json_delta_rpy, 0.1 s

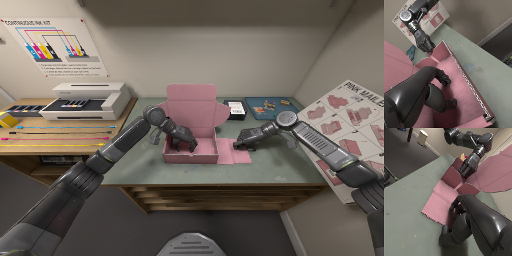R 491 -250 -1, 1 13 -99, 4 99 13, 25, tips 17 19 106, 16 74 108, 6 44 75, -10 40 66, -21 39 60. L 488 25 18, 1 -1 -100, 2 100 -1, 42, tips 16 -18 124, 22 -75 126, 5 -75 125, -9 -38 58, -21 -38 54. Base. Head -1 38. Camera 132 -3 509, 71 -1 -70, -1 -100 0

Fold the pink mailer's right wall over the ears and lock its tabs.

{"right": {"position": {"x": 0.1, "y": 0.9, "z": 2.4}}, "left": {"grip": 0.28}}
